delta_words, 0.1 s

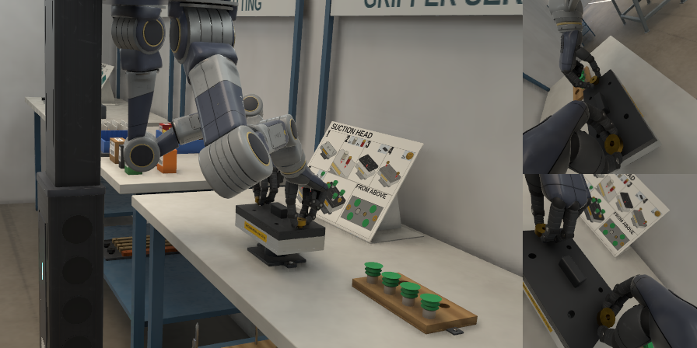R 110 392 1370, 0 100 1, 67 0 74, 21, tips 14 28 124, 24 65 125, 6 64 125, -10 43 56, -22 42 51. L 23 392 1547, 0 100 0, -47 0 88, 22, tips 15 -27 124, 24 -64 126, 6 -64 125, -10 -43 56, -22 -42 51. Base. Camera 514, 1 21 98, 100 -6 0

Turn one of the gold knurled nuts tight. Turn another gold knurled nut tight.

R away 1 cw 25 close 15t505516496i499492498m500494498r500500500l501499500 L left 1 up 1 cw 26 close 15t501488497i499509497m500503499r499499500l501501500 B500500500
